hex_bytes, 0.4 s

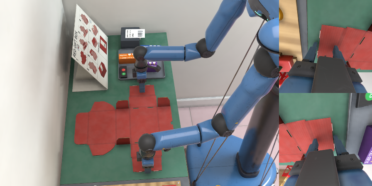R -26 1505 1286, 1 99 -10, -5 10 99, 55. L -3 1504 815, -1 99 10, -5 -10 99, 55. Base. Camera 1529, -2 77 64, 100 3 0

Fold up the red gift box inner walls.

8067D98798008008006AD7FA83187480080080069D800800800
